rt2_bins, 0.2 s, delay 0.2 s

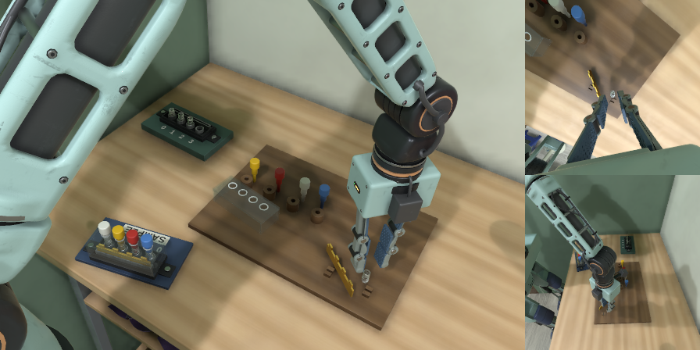R 468 -215 72, 0 -1 -100, 73 -69 0, 26. Base. Camera -22 -306 676, 63 36 -69, 52 -85 3

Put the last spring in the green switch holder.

0 128 128 117 128 128 128 208 128 128 128
